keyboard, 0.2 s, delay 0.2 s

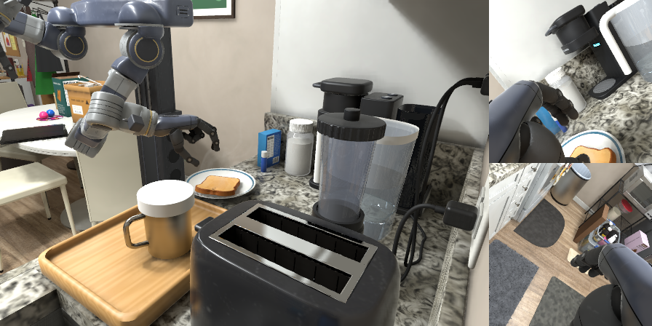R -610 97 770, 0 100 0, -60 0 -80, 96, tips 15 -12 123, 21 106 124, 4 106 125, -13 107 122, -28 104 102. L -92 265 726, 52 84 14, -73 52 -44, 44, tips 15 -17 124, 24 -76 126, 6 -76 125, -10 -40 66, -21 -39 60. Camera 400, 1 37 93, 100 -2 0

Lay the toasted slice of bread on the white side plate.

L> d1 r5 s1 z6
